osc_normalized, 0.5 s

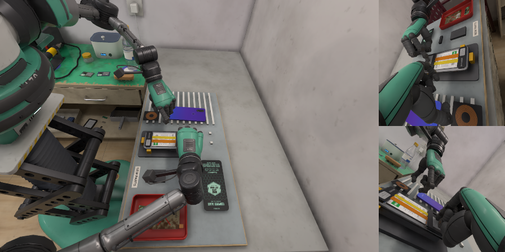R 474 25 59, -1 64 -77, 0 77 64, 0, tips 21 44 80, 18 47 124, 6 44 74, -10 40 66, -22 39 60. L 389 123 56, 1 -1 -100, -54 84 -1, 32, tips 16 -14 109, 15 -79 109, 6 -44 74, -10 -40 66, -21 -39 59. Base. Camera 457 -335 538, 6 65 -75, 100 -2 6

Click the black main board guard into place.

[0.000, 0.000, 0.000, 0.000, 0.000, 0.000, 1.00, 0.000, 0.000, 0.000, 0.000, 0.000, 0.000, 0.000, 0.000, 0.000, 0.000, 0.000, 0.000, 0.000, 0.000, 0.000, -0.189, 0.163, -0.041, 0.019, -0.011, -0.575, 0.32, 0.000, 0.000, 0.000, 0.000, 0.000, 0.000, 0.000, 0.000, 0.000, 0.000, 0.000, 0.000, 0.000, 0.000, 0.000, 0.000, 0.000, 0.000]
